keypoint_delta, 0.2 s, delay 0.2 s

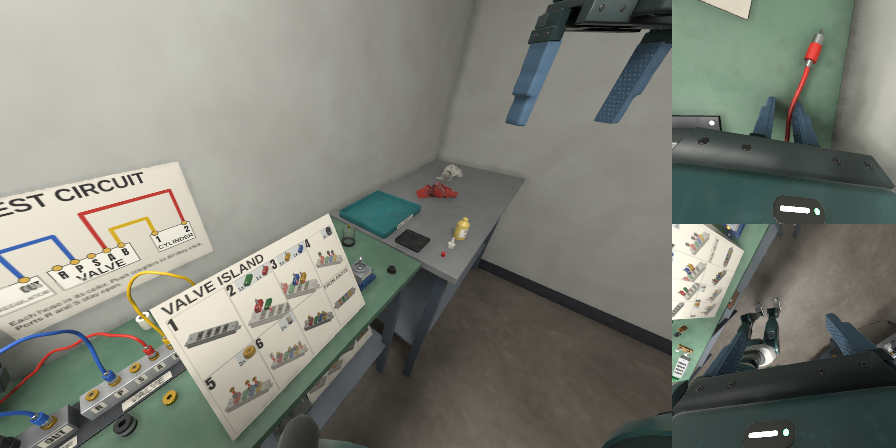R 265 36 285, 0 100 0, 99 0 13, 110. L -701 571 155, -24 96 -17, -58 0 82, 24. Base. Camera 1436, 0 55 83, 100 0 0

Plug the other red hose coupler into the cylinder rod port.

L501500501500500500500500500 B500500500
